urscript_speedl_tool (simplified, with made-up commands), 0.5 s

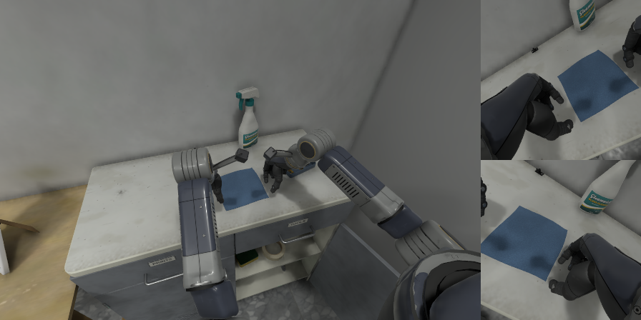R 94 529 470, -15 97 -18, -34 12 93, 19, tips 15 23 125, 15 71 126, 6 43 74, -10 40 66, -21 39 60. L -64 503 411, 22 97 -4, 28 -10 -96, 20, tips 16 -22 125, 15 -71 126, 6 -43 74, -10 -40 66, -22 -39 60. Camera 572, 0 67 74, 100 0 0

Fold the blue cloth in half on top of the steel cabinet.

right: speedl(in_tool([0.028, -0.018, 0.010, 0.05, 0.01, -0.23]), a=5)
right: rq_move(203)
right: set_thumb([0.000, 0.000, 0.000])
right: set_index([0.000, 0.000, 0.000])
right: set_middle([0.000, 0.000, 0.000])
right: set_ring([0.000, 0.000, 0.000])
right: set_little([0.000, 0.000, 0.000])
left: speedl(in_tool([0.033, 0.014, 0.064, -0.03, 0.06, 0.01]), a=5)
left: rq_move(202)
left: set_thumb([0.000, 0.000, 0.000])
left: set_index([0.000, 0.000, 0.000])
left: set_middle([0.000, 0.000, 0.000])
left: set_ring([0.000, 0.000, 0.000])
left: set_little([0.000, 0.000, 0.000])
